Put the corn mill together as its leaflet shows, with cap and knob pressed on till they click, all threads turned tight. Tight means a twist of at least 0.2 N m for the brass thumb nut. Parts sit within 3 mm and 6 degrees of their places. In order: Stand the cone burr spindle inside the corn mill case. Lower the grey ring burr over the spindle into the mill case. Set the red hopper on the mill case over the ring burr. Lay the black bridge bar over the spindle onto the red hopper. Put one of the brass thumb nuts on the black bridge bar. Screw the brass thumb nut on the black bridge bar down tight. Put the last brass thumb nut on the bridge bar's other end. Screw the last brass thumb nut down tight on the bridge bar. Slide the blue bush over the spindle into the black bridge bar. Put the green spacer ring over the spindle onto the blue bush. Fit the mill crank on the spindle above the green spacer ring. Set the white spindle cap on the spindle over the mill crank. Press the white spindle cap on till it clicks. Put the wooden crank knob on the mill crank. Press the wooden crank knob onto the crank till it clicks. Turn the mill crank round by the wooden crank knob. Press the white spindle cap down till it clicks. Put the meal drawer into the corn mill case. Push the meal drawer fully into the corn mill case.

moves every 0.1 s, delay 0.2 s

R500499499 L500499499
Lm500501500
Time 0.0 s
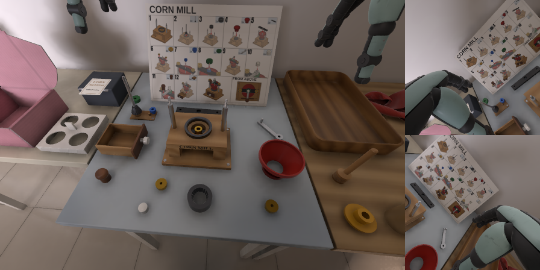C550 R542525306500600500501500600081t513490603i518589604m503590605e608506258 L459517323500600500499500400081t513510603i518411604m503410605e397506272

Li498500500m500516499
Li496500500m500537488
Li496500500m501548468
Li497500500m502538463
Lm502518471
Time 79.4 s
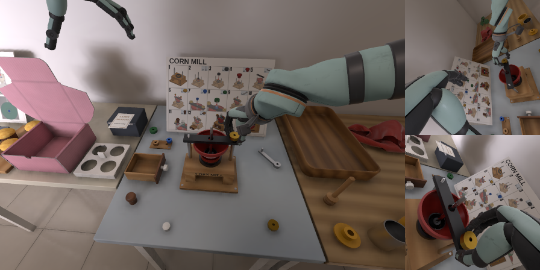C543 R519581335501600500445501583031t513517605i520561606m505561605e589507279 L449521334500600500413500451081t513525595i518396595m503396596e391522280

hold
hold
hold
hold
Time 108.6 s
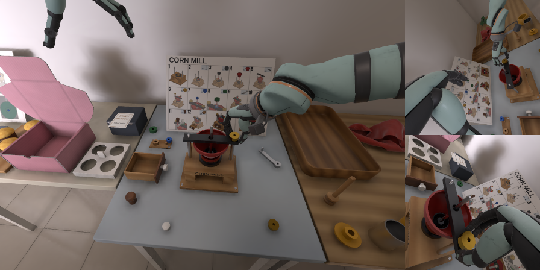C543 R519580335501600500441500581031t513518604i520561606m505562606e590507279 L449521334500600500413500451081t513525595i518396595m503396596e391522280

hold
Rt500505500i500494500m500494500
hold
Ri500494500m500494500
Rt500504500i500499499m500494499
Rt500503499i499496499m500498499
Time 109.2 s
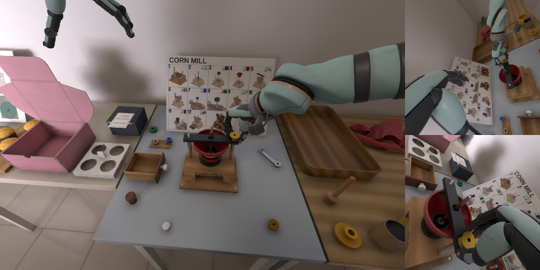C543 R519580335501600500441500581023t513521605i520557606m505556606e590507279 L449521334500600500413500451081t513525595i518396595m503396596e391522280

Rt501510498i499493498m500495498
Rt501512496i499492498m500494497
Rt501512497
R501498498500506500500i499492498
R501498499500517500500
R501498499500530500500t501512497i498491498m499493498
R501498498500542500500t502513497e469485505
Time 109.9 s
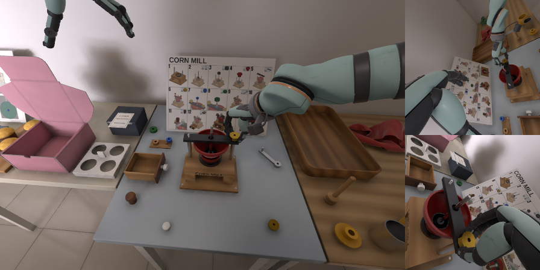C543 R519580335501600500447501585021t513522604i521556605m506556605e588505279 L449521334500600500413500451081t513525595i518396595m503396596e391522280

R500499498501550500500t502514496
R500499499501552500500t502516495i498489497m500492497
R501498499501552500500t502517495m500492497
R501498499500553499500
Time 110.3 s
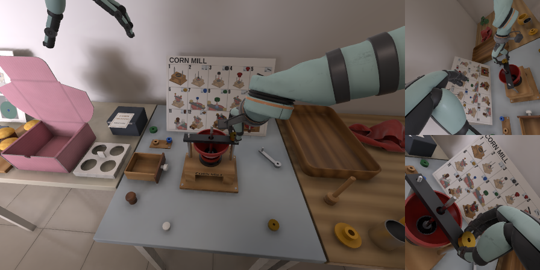C543 R519581335500600500509500600021t513522604i520556606m505555605e573499282 L449521334500600500413500451081t513525595i518396595m503396596e391522280

R501499499500553499500
R501498499500552500500
R501498499500551500500
R502499499500552500500
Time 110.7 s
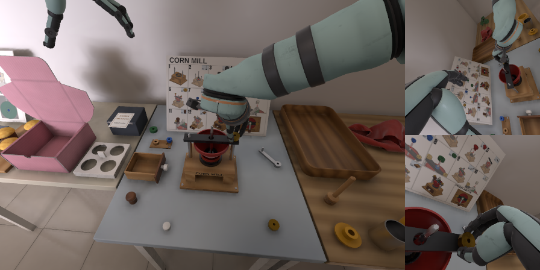C543 R519581335500600500578500563020t513522604i520555605m505555605e554500285 L449521334500600500413500451081t513525595i518396595m503396596e391522280

R501498499500552500500
R501498499500551500500
R502498499500551500500
R502499499500551500500
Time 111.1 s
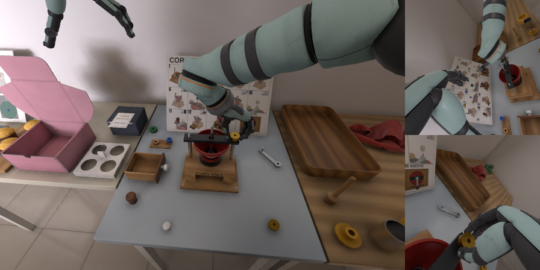C543 R519580335500600500599500488020t512522604i520555605m505555605e542508289 L449521334500600500413500451081t513525595i518396595m503396596e391522280

R501499499500551500500
R502498499500552500500
R502499499500552500500
R502499498500551500500
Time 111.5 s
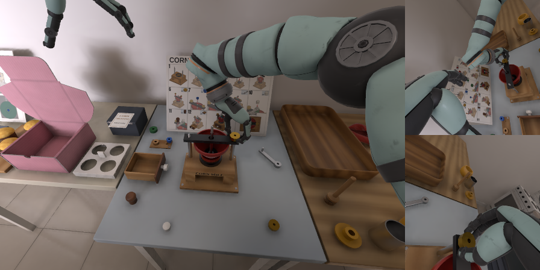C543 R519580335500600500561500421020t512522604i520556606m505555605e541519294 L449521334500600501413500451081t513525595i518396595m503396596e391522280

R503499498501551500500
R503499498501552501500
R502498498500552501500e543495498
R502498499500552501500
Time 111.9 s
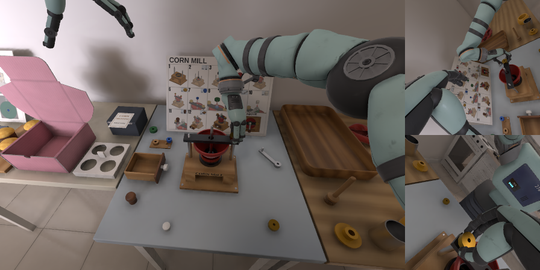C543 R519581335501600500487500401020t512523604i520556606m505556605e555522296 L449521334500600500413500451081t513525595i518396595m503396596e391522280

R502498498501541501500
R501498498501520501500
R501498499t506517495
hold
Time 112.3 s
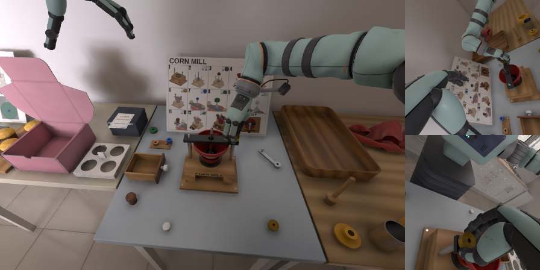C543 R519581335501600500429500429020t510523604i520555606m505556605e569518294 L449521334500600500413500451081t513525595i518396595m503396596e391522280

hold
R501498498500495500500t503509498i499495499m500496499
R501498498500486500500t499500500i500499500m500500501
R501498498500470500500t499499500i500501500m500501500
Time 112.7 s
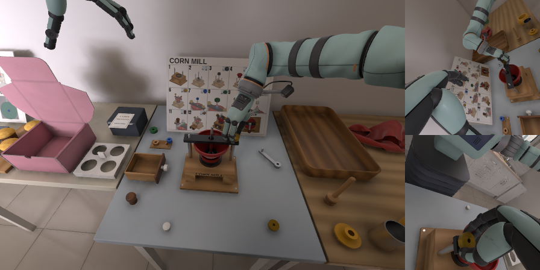C543 R519581335500600500429500430021t511522604i520556606m505556605e569519294 L449521334500600500413500451081t513525595i518396595m503396596e391522280

R501498498500455500500t499499500i500502500m500502500
R501499499500449500500t499498500i500502500m500502499
R500499498500448500500t499498500i500503500m500502500
R500499497500447500500t500496499i500504499m500504499
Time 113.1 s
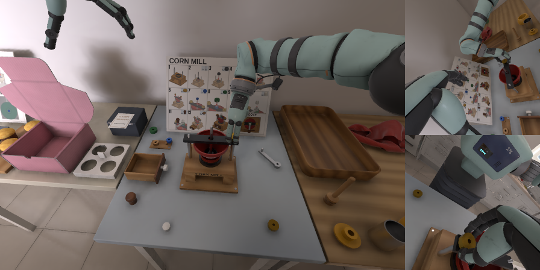C543 R519581336500600500474500404025t510520604i520558606m505558606e554522297 L449521334500600500413500451081t513525595i518396595m503396596e391522280

R500498497501447500500t500497500i500503500m500503500
R501498498501447500500t501498500i500502500
R502499498500447499500t502500500m500500499
R502499498500447499500m500499500
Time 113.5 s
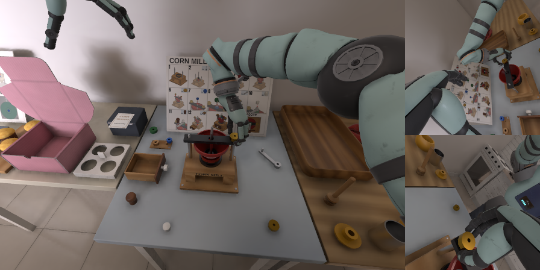C543 R519581335500600500551500414031t510517604i520561606m505562605e542518294 L449521334500600500413500451081t513525595i518396595m503396596e391522280

R502498498500447500500
R502498498500448500500t501500500
R501498498500448500500
R501498499500448501500
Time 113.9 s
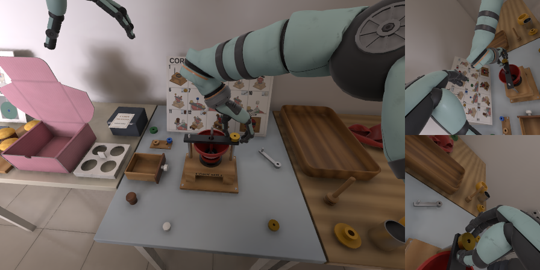C543 R519581335500600500598499478031t512518604i520562606m505561605e544508289 L449521334500600500413500451081t513525595i518396595m503396596e391522280

R501499499500449501500
R501499499500448500500
R501498498500452500500
R500498498500471501500
